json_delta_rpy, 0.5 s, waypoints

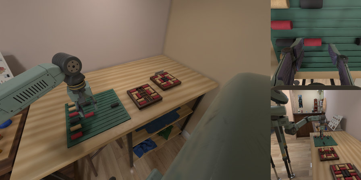R 621 -124 63, 0 -1 -100, -27 -96 1, 54. Base. Camera 217 -59 474, 55 -53 -65, -70 -72 0

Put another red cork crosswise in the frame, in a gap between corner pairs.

{"arm": {"position": {"x": 3.4, "y": 6.4, "z": -3.0}, "rotation": {"roll": 0.4, "pitch": -0.3, "yaw": -0.2}}, "base": {"forward": 0.0, "left": 0.3, "turn_left": 0.0}}
